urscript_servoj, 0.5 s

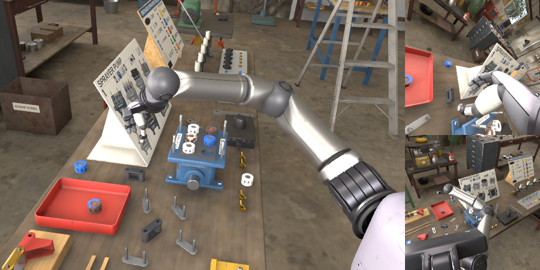R joints 141 65 50 82 -108 -91 75, 509 -458 192, 1 0 -100, 39 -92 1, 43, tips 13 11 104, 20 66 105, 6 67 105, -8 34 55. Torso joints 699. Base. Camera 560 324 677, -23 -82 -52, -97 22 8
servoj([2.4633, 1.1280, 0.8661, 1.4323, -1.8869, -1.5894, 1.3159])
rq_move(120)
set_thumb([0.013, 0.011, 0.104])
set_index([0.020, 0.066, 0.105])
set_middle([0.006, 0.067, 0.105])
set_ring([-0.008, 0.034, 0.055])
set_torso([0.699])
set_base([0.000, 0.000, 0.0000])

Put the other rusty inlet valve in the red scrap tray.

servoj([2.7976, 1.6139, 0.8888, 1.7290, -2.1976, -1.8945, 1.0887])
rq_move(119)
set_index([0.020, 0.067, 0.105])
set_ring([-0.008, 0.034, 0.056])
